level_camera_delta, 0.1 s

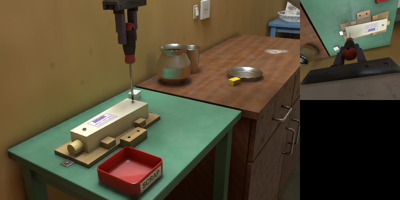R -61 167 804, 0 100 0, -57 0 -82, 31. Base. Camera 1179, -1 39 92, 100 3 0

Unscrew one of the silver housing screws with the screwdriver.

R502501501501562500491 B500500500
